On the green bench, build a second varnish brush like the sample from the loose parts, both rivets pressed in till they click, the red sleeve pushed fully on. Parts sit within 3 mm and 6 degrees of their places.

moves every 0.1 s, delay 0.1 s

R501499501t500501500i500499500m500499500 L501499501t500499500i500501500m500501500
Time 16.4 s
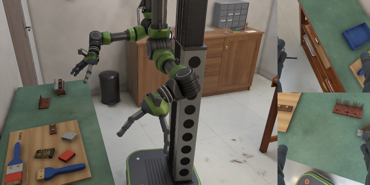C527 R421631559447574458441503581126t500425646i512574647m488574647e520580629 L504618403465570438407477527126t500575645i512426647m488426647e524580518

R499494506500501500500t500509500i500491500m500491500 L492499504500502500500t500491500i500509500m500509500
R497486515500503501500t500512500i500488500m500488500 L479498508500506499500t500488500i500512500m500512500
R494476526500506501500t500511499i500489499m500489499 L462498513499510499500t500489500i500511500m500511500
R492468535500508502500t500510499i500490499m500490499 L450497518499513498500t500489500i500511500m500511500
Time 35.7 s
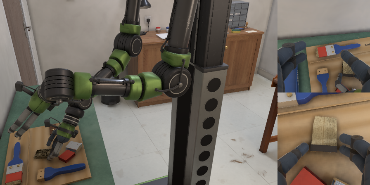C527 R413661445440580498481488597050t500467645i512534647m488534646e490578526 L408608412430571494492500600061t500539646i512461647m488461647e527579433

Rt500503500i500495500m500495500
Rt500501500i500499500m500499500
Rt500503500i500498500m500498500
Rt500507499i500496499m500495499
Rt500508498i500495499m500493499
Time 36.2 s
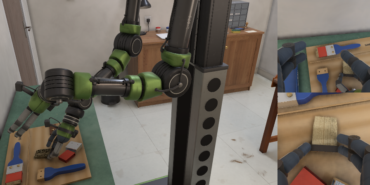C527 R413661445440580498481488597045t500469645i512531647m488532647e490578526 L408608412430571494492500600061t500539646i512461647m488461647e527579433

hold
Rt500508498i500495499m500490498
Rm500489498
hold
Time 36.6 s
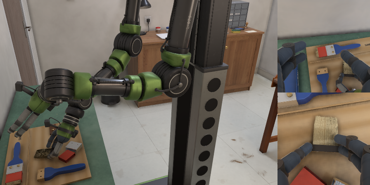C527 R413661444440580498481488597040t500472645i512525646m488532647e490578526 L408608412430571494492500600061t500539646i512461647m488461647e527579433

hold
R501486501
R501475502500499500500
R501471508500493500500t500506499i500501500m500490498
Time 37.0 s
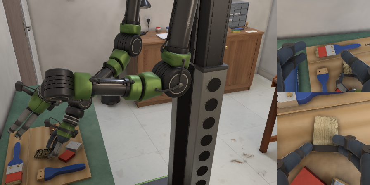C527 R413661445440580498481488597039t500472645i512523645m488532647e490578526 L408608412430571494492500600061t500539646i512461647m488461647e527579433

R501476514500486500500m500491498
R501485519500480500500m500490498
R501491520500477500500
R501497520500476501500
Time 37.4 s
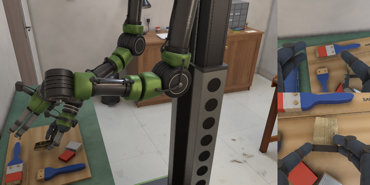C527 R414652448441580490468488594039t500472645i512524645m488532647e494579533 L408608412430571495492500600061t500539646i512461647m488461647e527579433

R500499520500476501500
R501501520499476500500
R500501520499476500500
R501503520500476500500
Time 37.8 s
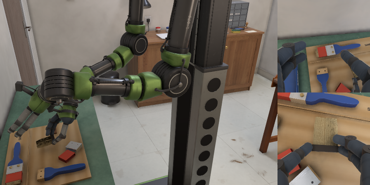C527 R414651454446580474443488581039t500472645i512524645m488532647e496580538 L408608412430571494492500600061t500539646i512461647m488461647e527579433

R501506520500476500500
R500507520500476500500
R500508520500477500500
R500506517500480500500
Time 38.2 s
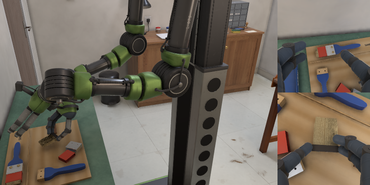C527 R414653461456580459422489562039t500472645i512524645m488532647e495580538 L408608412430571494492500600061t500539646i512461647m488461647e527579433

R501505513501484500500
R501503508
R500501504
R501500502500499500500
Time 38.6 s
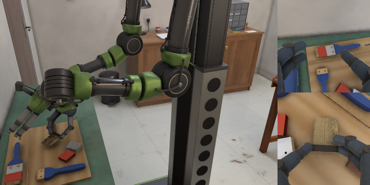C527 R414655466465580451411489544039t500472645i512524645m488532647e491579537 L408608412430571494492500600061t500539646i512461647m488461647e527579433

hold
hold
R501506500
R501512500
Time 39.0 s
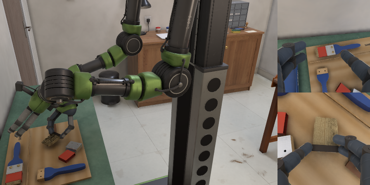C527 R414655466466580451411489543039t500472645i512524645m488532647e491579537 L408608412430571494492500600061t500539646i512461647m488461647e527579433

R501516500
R500514500
R500509500
hold
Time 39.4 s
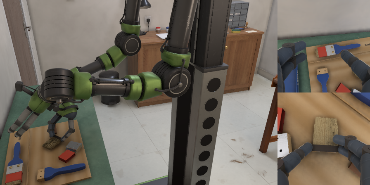C527 R414660466466580451411489543039t500472645i512524645m488532647e489579536 L408608412430571494492500600061t500539646i512461647m488461647e527579433

hold
hold
Rt500505499m500492498
Rt500502500m500497500
Rt500499500i500501500m500501500
